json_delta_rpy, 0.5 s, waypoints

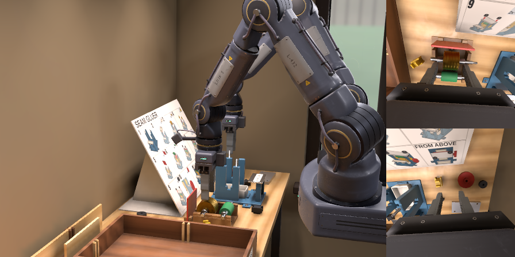R 432 -298 113, 0 0 -100, 1 -100 0, 36. L 418 83 87, 0 0 -100, 1 -100 0, 56. Base. Camera 104 1397 552, 26 -94 -21, -96 -27 2

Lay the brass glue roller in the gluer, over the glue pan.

{"right": {"position": {"x": -0.3, "y": -0.2, "z": 0.1}}, "left": {"position": {"x": 0.1, "y": -1.9, "z": -24.8}, "rotation": {"roll": 0.3, "pitch": -0.4, "yaw": -0.9}}, "base": {"forward": -0.2, "left": -0.1, "turn_left": 0.0}}
